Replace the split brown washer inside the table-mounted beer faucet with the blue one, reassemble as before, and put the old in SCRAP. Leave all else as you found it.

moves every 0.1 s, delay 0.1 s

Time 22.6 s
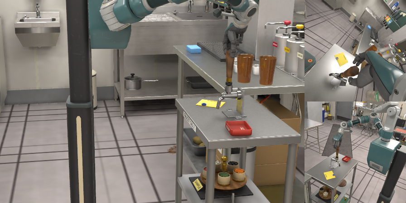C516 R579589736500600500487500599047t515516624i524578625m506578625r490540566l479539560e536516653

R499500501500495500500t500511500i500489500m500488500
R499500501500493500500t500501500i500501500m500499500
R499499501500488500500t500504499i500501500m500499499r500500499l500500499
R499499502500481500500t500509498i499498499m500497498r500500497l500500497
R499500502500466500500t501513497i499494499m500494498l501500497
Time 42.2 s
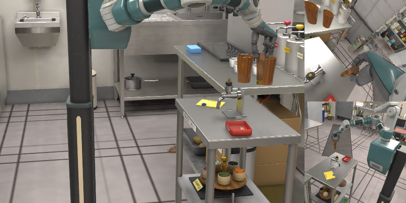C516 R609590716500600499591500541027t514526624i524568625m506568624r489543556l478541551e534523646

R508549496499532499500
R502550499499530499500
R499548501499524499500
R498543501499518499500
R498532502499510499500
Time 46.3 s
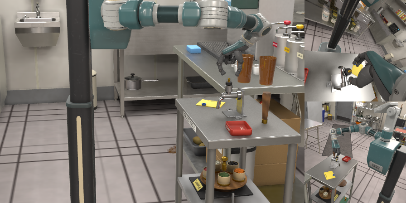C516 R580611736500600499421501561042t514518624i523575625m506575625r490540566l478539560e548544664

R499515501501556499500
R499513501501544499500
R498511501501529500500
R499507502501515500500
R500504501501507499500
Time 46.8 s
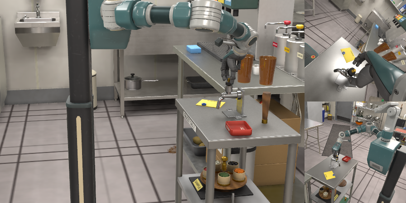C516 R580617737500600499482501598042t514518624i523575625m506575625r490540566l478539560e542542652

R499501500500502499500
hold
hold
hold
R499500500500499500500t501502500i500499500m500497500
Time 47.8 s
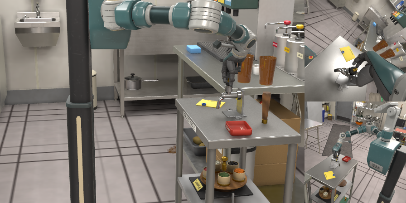C516 R580619736500600500483500599032t515523624i523571625m506569625r490540566l478539560e542543651

R498499502500495500500t500503500i500497500m500495500
R499499501500493500500t500503500i500497500m500495500
R499499501500488500500t500504500i500497500m500495500
R499500500500482500500i500497500m500499500
R499500500500468500500t500504500i500497500m500500499
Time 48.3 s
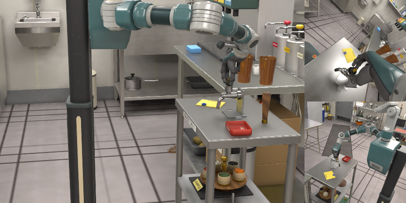C516 R580619736500600500469500595023t515527624i523566625m506563626r490540566l478539560e543545653

R500500501500455500500t499499500i500497500
R499500501500448500500i500497500
R499499501500447500500t500506499i500498500m500497499
R499499500500447500500t502520494i499492498m500491497r500501498l501501498
R499499500499446500500t503532488i498486495m499485494r500500497l501501497
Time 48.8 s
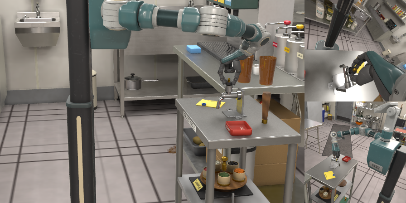C516 R580619736500600501409500542020t515529624i524565625m506564625r490540566l478539560e550550670

R499499500499446500500i498485495
R499499499499446500500t502530487i498484494m500486493r500500497l501500498e503492540
R499499499500447500500t502531486i498483494m500485493r500500497l501500498
R499499499500447500500l500500498
R499499500500447500500i497485494m499483492r500500497l500500498
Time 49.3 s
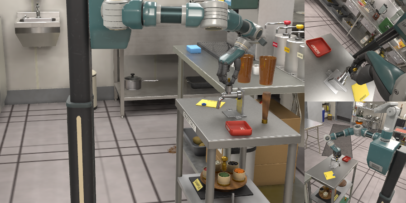C516 R580619736500600500414500450017t514531624i524563625m506563625r490540561l479540556e553547690

R499499499500446500500
R499499499500447500500t506531486r500501497l500501498
R499499499500447500500
R499499499500447500500
R499499499500447500500i498487495r500501498l500501498
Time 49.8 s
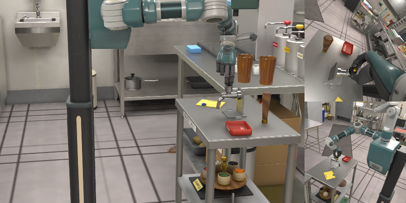C516 R580619737500600500501500400017t513531624i524562624m505562625r490541558l478541553e553539692

R500499498500447500500e497478482
R500499498500447500500
R500499498500447500500t506533486m501485493r500502499
R500499498501447500500
R500500498501447501500
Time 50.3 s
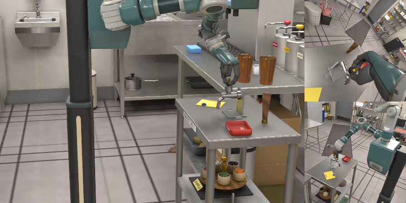C516 R579618736500600499583500444017t515530624i524562624m506562624r490543556l478542551e550529680

R500500499501447501500e489488459
R500500500501447501500e487496453
R500500500501447500500e485507448
R499500500501447500500e483512448
R499500500501450500500
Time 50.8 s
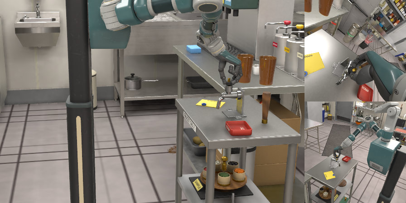C516 R580618736500600499597500526017t516530624i524563624m507562625r490543556l478542551e544527662

R500500500502468501500
R500500501502487501500
hold
hold
R499500501500503500500t501525491i498489497m499488495e500505496
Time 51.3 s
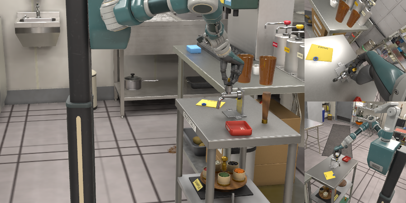C516 R580618736500600500579500561017t517531624i524564625m507562625r490543556l478542551e540527653

R499500502500504500500t500509498i499496499m499496499e501510497
R499500502500506500500t500499500i500501500m500501500e501512496
R499500502500509500500t501499500
R499500501500514500500t501499500i500502500m501502500
R499500502500520500500t501499500i500503500m500502500
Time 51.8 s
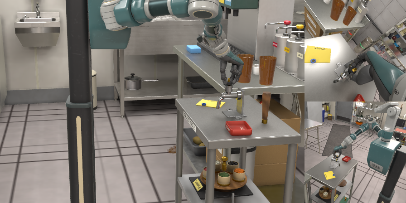C516 R580618736501600500586500552021t517528625i524565625m507564625r490543556l478542551e540531652

R498500502500534500500t500494499i500506500m500506500r500499501l500499501
R498500502500549500500t499493499i500507500m500506500r500499502
R499499502500557500500i499504500m500505500r500498506l501498505
R499499502499558499500t499498500i499501500m499503500r500499504l501499504
R499499501499558499500r500497504e514507550
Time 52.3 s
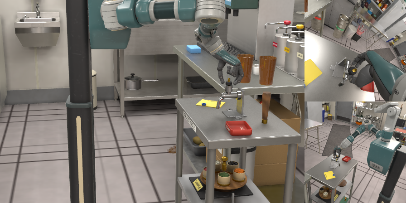C516 R580618736500600501598500479035t516521624i524572625m507570625r490541560l478540554e547537663

R499500501499558500500r500498503l501499503
R499499501499559500500t499501500r500499503
R498500501499559500500r500500502l500499503e505516537
R498500501499558500500r500500502l500500502e502501534
R499500501499558500500r500501502e500494531
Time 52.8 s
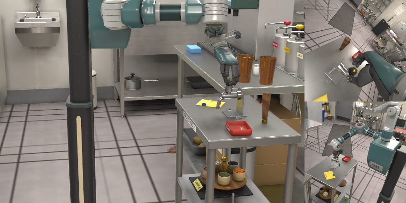C516 R580618736500600500531500405035t515522624i524571625m506572625r490539564l479539558e553543684

R500499501499558500500e500500525
R500498501500558500500
R499499501500558499500
R498501500500557499500
R498500500500557500500
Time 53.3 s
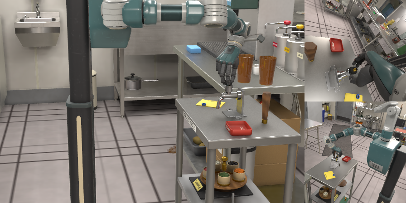C516 R580618737500600500426500433035t515522624i523571625m506572625r491540566l479539559e554547693

R499499500500558500500
R499500500500558499500
R498500500500558499500e498504463
R498500500500558500500
R498499500500558499500e491505450
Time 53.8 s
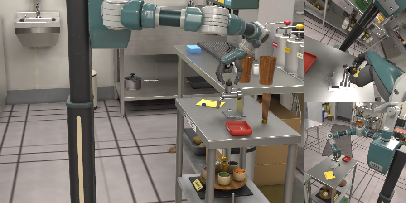C516 R580619736500600499405500530035t515522624i523571625m506572625r491540566l479539559e551551676

R498499501500558499500
R497500501500558499500
R497499501500558499500
R497500501501554499500
R497499502501534499500
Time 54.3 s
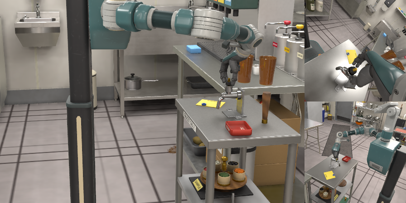C516 R580618736499600499476501597035t515522624i523571625m506572625r491540566l479539559e542548651

R498499502501513499500
hold
hold
hold
hold
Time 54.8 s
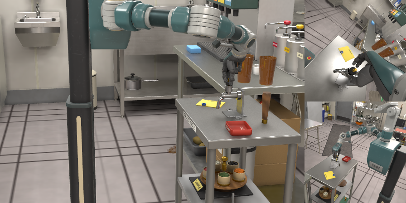C516 R580618736500600500488500599035t515522624i523571625m506572625r491540566l479539559e541547649

R498500500
hold
R498500501
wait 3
R499499501500499500500t500504500i500496500m500495500
R499499501500497500500t500510500i500491500m500490500
R499500501500495500500t500502500i500500501m500499500
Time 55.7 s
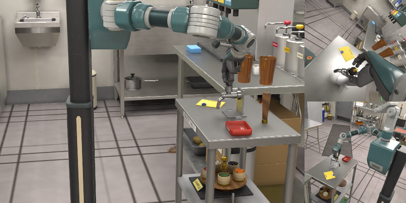C516 R580618736500600500486500599031t515524624i524569625m506569625r491540566l479539559e541547649

R499500501500493500500t501507499i500498500m500498499r500500498l500501499
R499500501500488500500t500498500i500498500m501500500r499500500l500500501
R499499501500481500500i500495500m500501501l500500501
R499499501499466500500t500497501i500496500m500502501r500500501
R499500501499451500500t500502500i500499500m500499500
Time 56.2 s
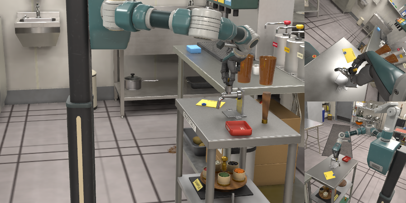C516 R580618736500600500469500595024t515527624i524565625m507566625r490540565l479539560e542549652

R500500502500443500500t501509499i499497499m500495499r500500498l500500498
R500499501500441500500t501514496i499495498m500492497r500500497l501500497
R499499500500441500500t501513497i499494498
R499499500499442500500t500512497i499491498m499493498r500500497l501501497e509495552
R499499501499442500500r500500497
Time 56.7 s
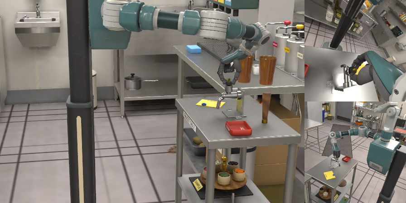C516 R580619736500600501402500518019t516530624i523564625m506564624r490540563l479539557e552552680

R499498501499442500500t500510497i499493498m500495498l501500498
R499499500500442500500t500508498i499494498m500496499r500500497l500500498
R499499500500441500500t500510497m500496498l500500498
R499499500499441500500t501512497i499494498m500495498r500501497l500500498
R499499500499442500500i499493498m500494498l500501498e499470512
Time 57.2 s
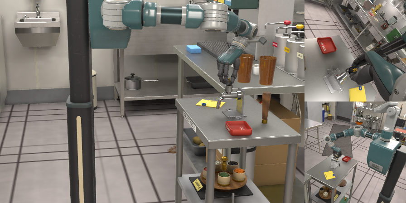C516 R579618736500600501427501431019t515530624i523563625m506563625r490540559l479540554e553548692

R499499500500442500500t502513496
R499499500500442500500r499501499
R499500499500442501500m500495498l500501499e498484482
R499500499500442501500
R499499499500443500500t501514496i499494498r500501499
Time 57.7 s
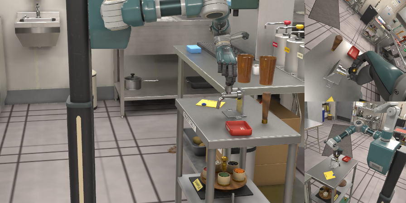C516 R579618736500600500534500406018t515529624i523562625m506562625r490541557l478541552e552534688

R499499500500443500500
R499500499500442500500
R499500499501442501500
R499500499501442501500
R499500500501442501500
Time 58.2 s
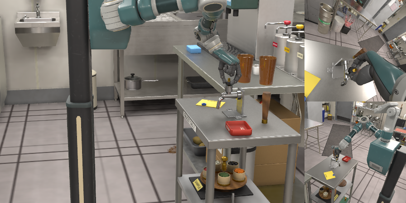C516 R579618736500600500598500481018t516529624i523563625m506562625r490542556l478541551e547527668

R499500500501442500500t499513496r500501499
R499500500501446500500
R499500500501465500500
R500500500
hold
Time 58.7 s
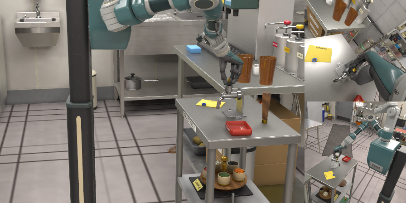C516 R579618736501600499581500559018t516531624i524564625m506563625r490543556l478541551e540523656

Rt499509498i499493498m500495498
Rt499505499i500496499m500497499
R500500500500502500500t500502500i500499500m500499500
R499500500500504500500t500500499i500501500m500501500e501508496
R499500501500506500500t500499500i499502500m500502500e502512495
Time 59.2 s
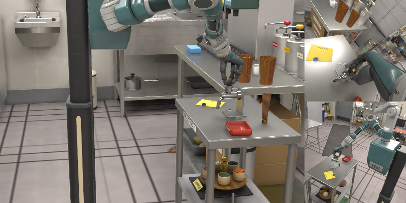C516 R580618736501600500580500560019t516529624i524564625m506563625r490543556l478541551e540523656

R499500501500509500500t500499500i499502500m500502500e502513495
R499500501500514500500t500498500i500502500m500502500
R499500501500520500500t500495500i500505500m500505500r500499501l500499501
R499500502499534500500i500505500m500505500r500499502l500499504
R499499502499549500500i500503500r500498506l500499503
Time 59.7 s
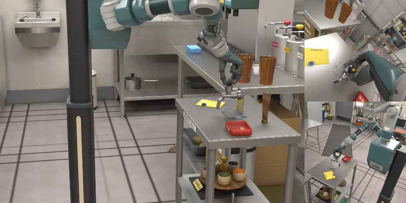C516 R580618736500600500591500542026t516527624i524568625m506567625r490543556l478541551e541529655

R499499503500557499500t499498500r500499504l501499506e518510543
R499499502500558499500l501499504
R499500501499558499500r500500502l501499504
R499500501499559500500e510510547
R499499501499559500500r500500502
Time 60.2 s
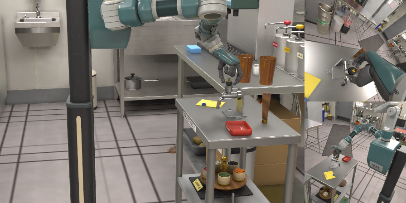C516 R580618736500600501581500441033t515523624i524571625m506571625r490541562l479539558e551536678

R499498502499558500500r500500502l500500501
R498500502499558500500r500500502
R499500501499558500500r500500502e501511525
R499500501500558500500r500500502e500501523
R500498501500558499500
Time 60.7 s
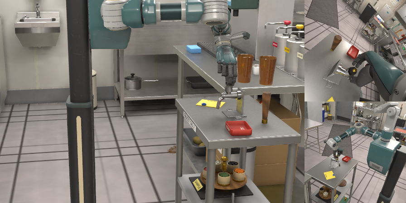C516 R579618736500600500500500400033t515523624i524571625m506571625r490541564l478539559e553542691

R499499501500558499500
R499500500500558500500
R499500500500557500500
R498500500500557500500
R498500500500558499500
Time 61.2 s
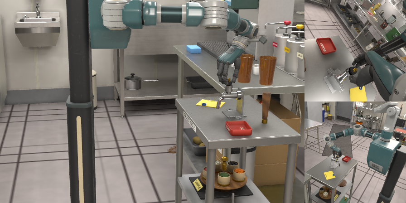C516 R580618736500600500414500450033t515523624i524571625m506571625r490541566l478539559e553548691

R498499500500558499500
R498499500500558500500
R498500501500558500500
R498500501500558499500
R498500501500558499500
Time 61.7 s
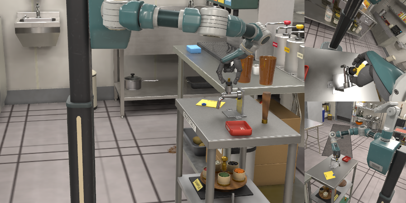C516 R580618736500600499413500549033t515523624i524571625m506571625r490541566l478539559e550551670

R497500501500558499500
R497500501500554499500
R497499502501534499500
R497499502501513499500
hold
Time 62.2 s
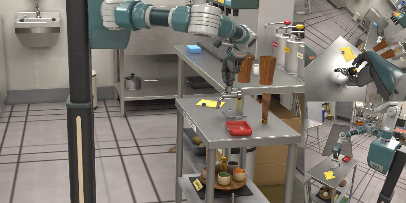C516 R579618736500600500486500599033t515523624i524571625m506571625r490541566l478539559e541546650

R499500501
hold
hold
R498500501500498500500t500504501i500495500m500495500
R499500501500497500500t500509501
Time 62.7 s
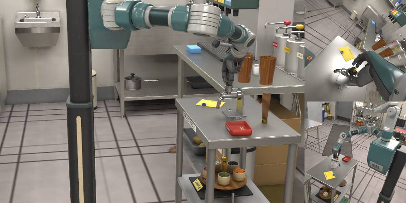C516 R579618736500600500488500599033t515523624i524571625m506571625r490541566l478539559e541546649

R499500501500495500500t500506500i500495500m500495500
R499499501500493500500t500506500i500495500m500495500
R499499501500488500500t500501499i500497500m500498500
R499499502500481500500t501506498i500498499m500498499
R499500501500466499500t501512497i499497499m500496498r500500497l501500497
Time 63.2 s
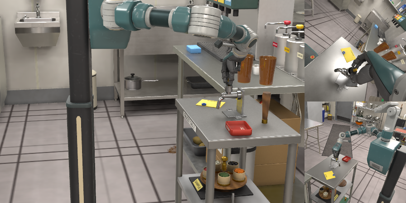C516 R579618736500600500476500597021t515529625i524564626m506565626r490541566l478539559e542547651

R500499501500451499500t501516495i499495498m500494497
R500499502500443500500t500514496r500500497
R499499502499441501500i499493498m500493497r500500497l501500497
R499498502499441500500
R499498502499441500500r500500497
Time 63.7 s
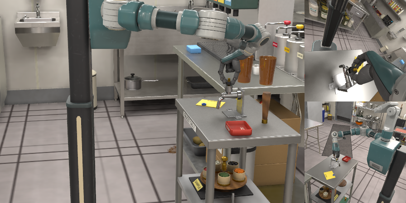C516 R580618736500600500412500548019t516531624i524564625m506565625r490540562l479539556e550552670

R499498501500441500500r500500497l500500498e506493547
R499498501500441500500
R499498501499441500500
R498498501499442499500r499501498l500501498e501485524
R498499501499442499500e499474517
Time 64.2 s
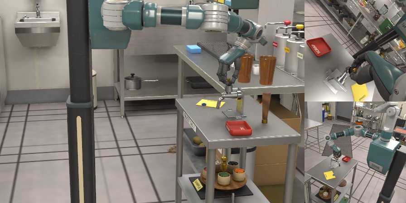C516 R580618736500600501420500439019t516531624i523564625m506565625r491540558l479539553e554547692

R498499500499441500500
R499499499499441500500
R499499499500441500500i499494498m500494498r500502499l500501499
R499499499500441500500
R499499499500441500500
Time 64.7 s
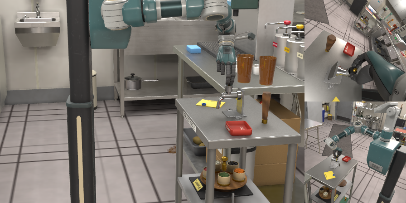C516 R580618737500600500502500400019t515531624i523563625m506564625r490541557l479540551e553537692

R499499499500442500500
R499499499500442500500
R499499499500442500500t500515496i500496499l500501500
R499499498501441500500
R499500498501441500500
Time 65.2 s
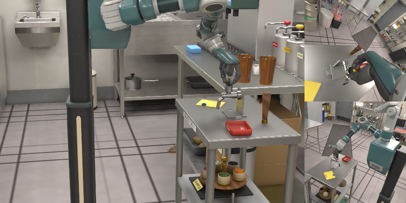C516 R579618737499600499587500451019t515530624i523563625m506564625r490543556l478541551e550528678

R499500499501442500500
R500500499501442500500
R500500499501445500500
R500499500501464500500
R500499500501486500500
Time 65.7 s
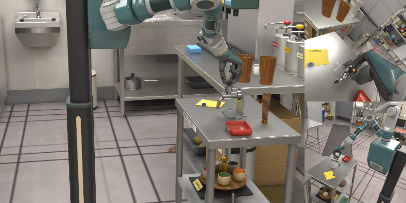C516 R579618736500600499583500556018t516531624i524564625m507564625r490543556l478542551e541522657

Rt498513496i498494498
hold
Rt499510497i499495499m500495498
R500500500500502500500t500503500i500498500m500498500e500505496
R500500501500504500500t501500500i501501500m500501500e501509496
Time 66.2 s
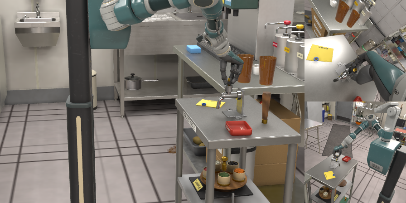C516 R579618736500600500580500561018t515531624i524564625m507565625r490543556l478542551e540522656

R500500501500506500500t500499500i500502500e501512494
R499500501500509500500t500499500i500503500m500502500
R499500501501514500500t500498500i500503500m500503500
R499499501500520500500t500494500i500505500m500506500r500499501l500499501
R499499501500534500500t499493499m500504500r500498504
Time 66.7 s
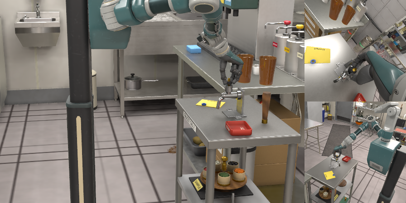C516 R580618736500600500587500549024t516528625i524567625m507567625r490543556l478542551e541527655

R498500502499549499500m500503500r500499504l500499504
R498500502499557499500t499498500r500499507l501498506
R499499502499558499500r500499505e516509547
R500499501499558499500r500499505l501500503
R499499501499559499500r500500502l500500502e510510545
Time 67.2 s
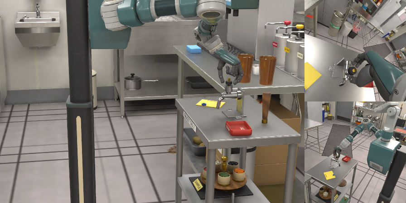C516 R580618736500600500591500460035t515522624i524571625m507571625r490540564l478539557e550534675

R499500501500559500500i499500500r500500502
R499500501500558500500
R499500501499558500500l501500501e503517528
R499499501499558500500e502513527
R499499502499558500500e500505523
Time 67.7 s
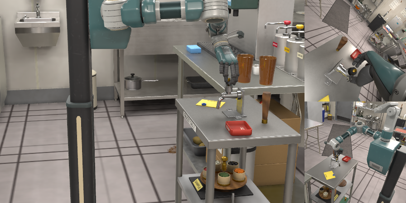C516 R580618736500600500511500401034t515522625i523571625m507571625r490540566l479540559e553541691

R498500501500558500500
R499499501500558499500e500511504
R499499500500558499500
R499500500500557500500
R499500500500557500500
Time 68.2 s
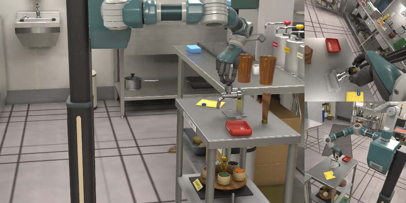C516 R580618736501600500426500433034t515522625i523571625m507571625r490540566l479540559e554545693

R498500500500558499500
R498499500500558499500
R498500500500558500500
R498500500500558500500
R498500501500558499500
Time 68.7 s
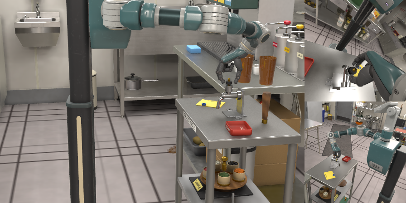C516 R580618736500600499405500530034t515522625i523571625m507571625r490540566l479540559e551550676

R497499501500558499500
R497499501500558499500
R497500501500554499500
R497499502501534499500
R498499502501513499500
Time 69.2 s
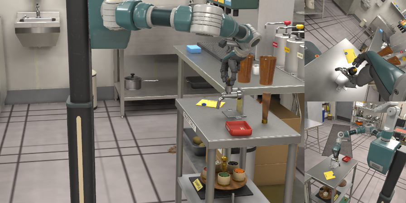C516 R579618736499600499483500599034t515522625i523571625m507571625r490540566l479540559e541544650

hold
hold
hold
hold
R498500501500499500500t500506500i500495500m500495500
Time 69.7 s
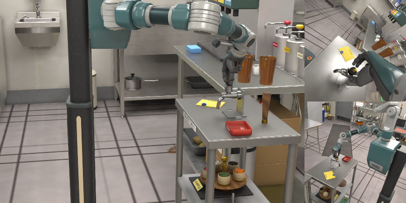C516 R580618736500600500488500599034t515522625i523571625m507571625r490540566l479540559e541544650

R499500501500497500500i500490500m500490500
R499500501500495500500t500506500i500493500m500495500
R499499501500492499500t500505500i500495500m500495500
R499499501500488499500t500501500i501500500m500499500
R499499501500481500500t500505498i500497499m500496499r500500499
